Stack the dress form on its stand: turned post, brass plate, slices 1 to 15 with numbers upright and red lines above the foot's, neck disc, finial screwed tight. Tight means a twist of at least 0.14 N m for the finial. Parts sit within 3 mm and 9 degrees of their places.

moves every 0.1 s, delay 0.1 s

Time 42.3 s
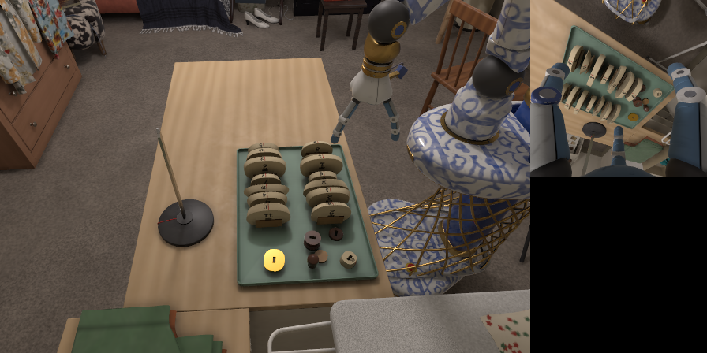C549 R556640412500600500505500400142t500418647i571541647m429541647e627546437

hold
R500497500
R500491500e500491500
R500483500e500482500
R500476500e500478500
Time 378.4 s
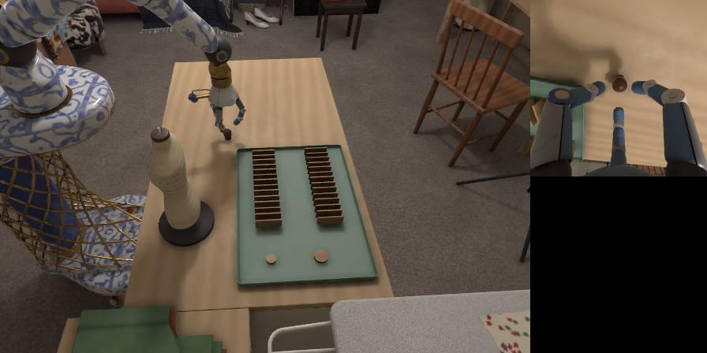C549 R466687467500600499526501597045t500470646i526515646m473516646e413565451

R500518500
R500515500
R500511500
R500507500
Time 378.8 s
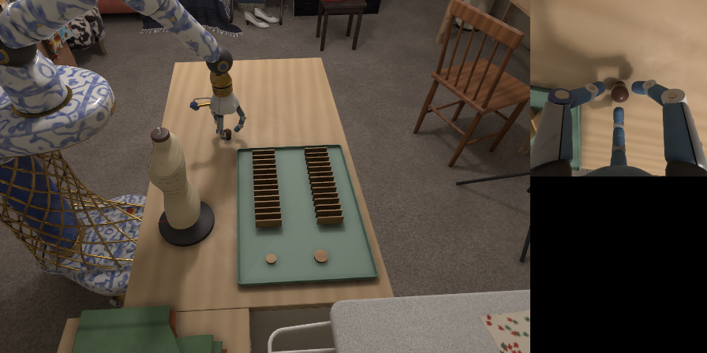C549 R467694467500600499526501597045t500470646i526515646m473516646e416570451

hold
hold
hold
R500500500t500504500i496498500m504497500
Rt500510500i491495500m509495500
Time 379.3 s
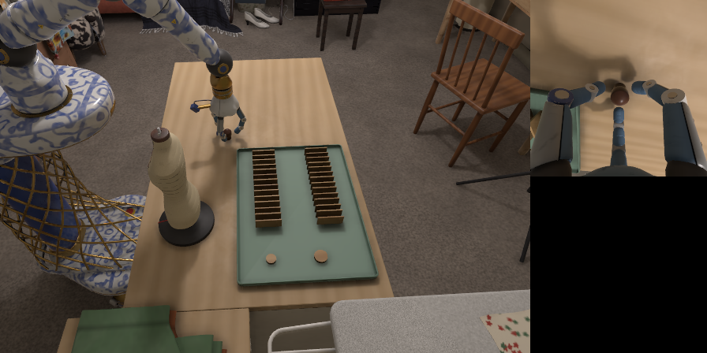C549 R466695467500600499526501597041t500472646i525514646m475515646e416570451

Rt500511500i490495500m510494500
Rt500511500i490494500m510494500
Rt500503500i497499500m503498500
Rt500502499i496497498m504497498
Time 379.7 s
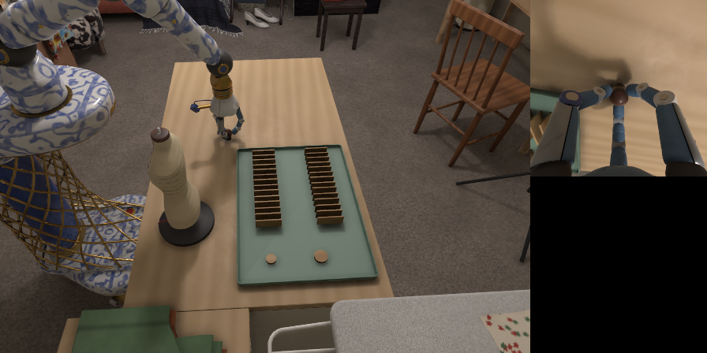C549 R466694467500600499526501597024t500481647i518510647m482511647e416570451

Rt500505497i491495495m509495495
Rt500507496i490494494m511494494
R500497500m510495495
R500493500
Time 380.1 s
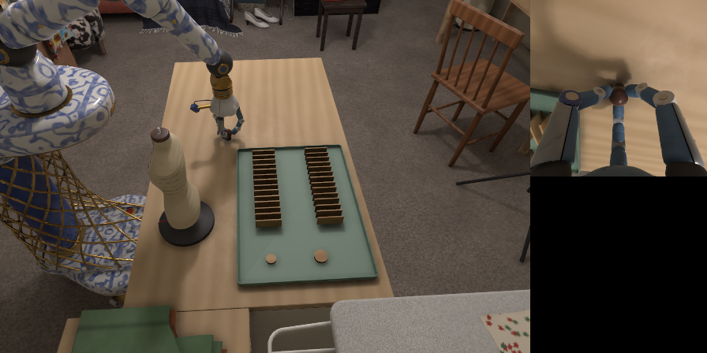C549 R467694467500600499526501597022t500481646i517509646m483510646e416570451

R499483499i491496496
R498471496500499500500
R495461490501498500500
R491454480500497501500
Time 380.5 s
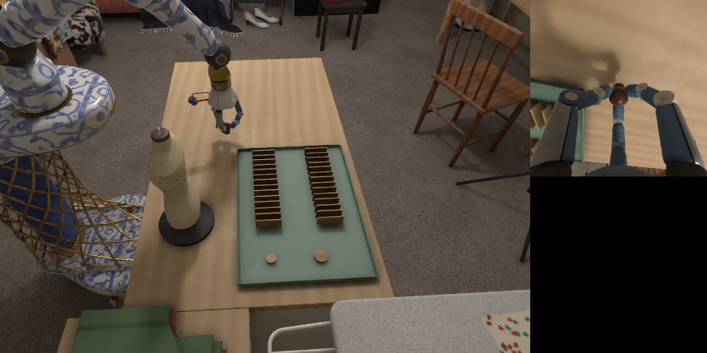C549 R466683465500600499525500597022t500481645i517509646m483510646e411562449

R488451472500495501500
R486451468500494501500
R486451465500493501500
R486451463500492501500
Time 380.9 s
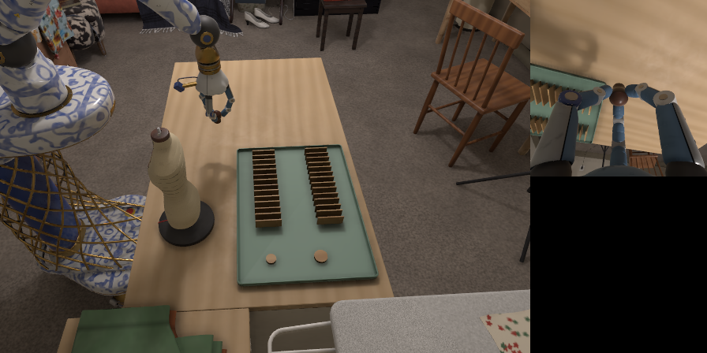C549 R459659450500600499515501599022t500481645i517509646m483510646e397548441

R486452461500491501500
R487454461500490501500
R489455460500488501500
R489456458500487501500
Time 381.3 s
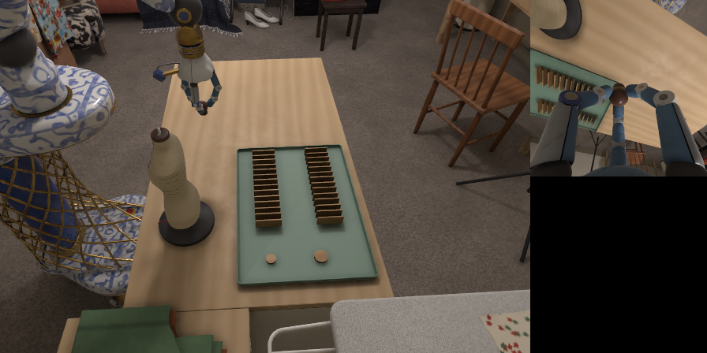C549 R454639433500600500499500600022t500481645i517509646m483510646e383539435

R490456457500485501500
R490457455500483501500
R491459454500482500500
R492460453500481500500
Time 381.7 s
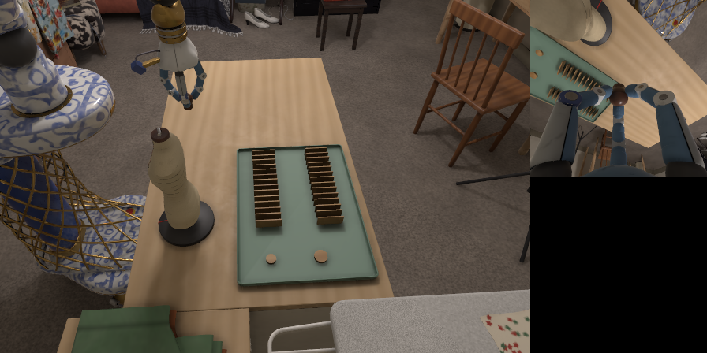C549 R450620413500600500474500596022t500481645i517509646m483510646e374535431

R492462453500480501500
R493465453500481501500
R493475456499485500500
R492487461499490500500
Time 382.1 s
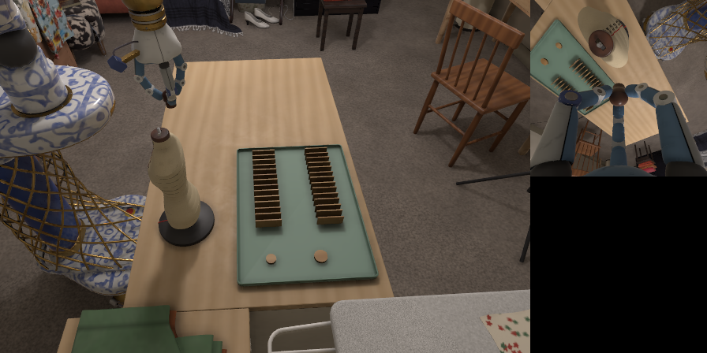C549 R447608396500600500452500588022t500481645i517509646m483510646e371536425

R493497469500494501500
R496502479
R498503489
R498501496
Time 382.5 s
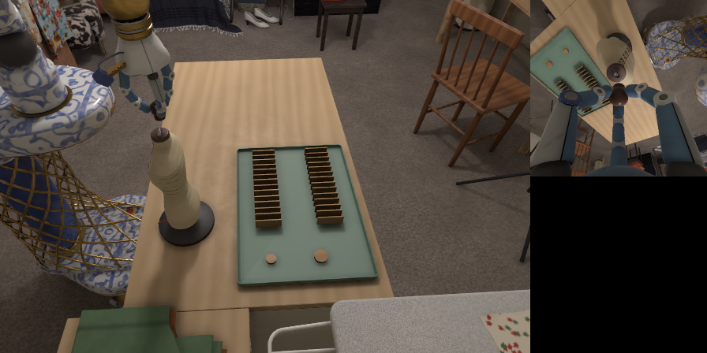C549 R444608386499600500447499585022t500481645i517509646m483510646e372538421

R499500499
hold
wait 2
R500500498
R500501497499500499500
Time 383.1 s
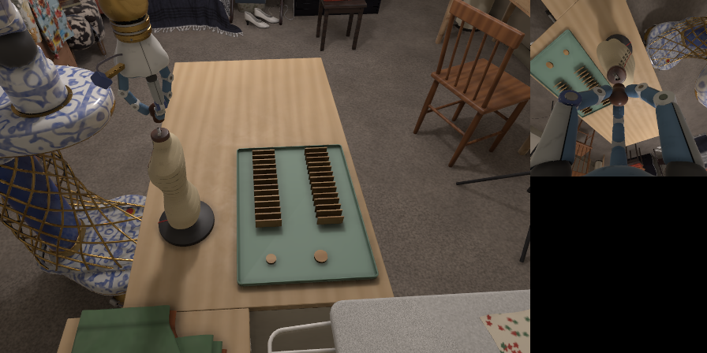C549 R444608386499600500447499585022t500481645i517509646m483510646e372538421

R499502495
R498502494
R499504495
R499506497
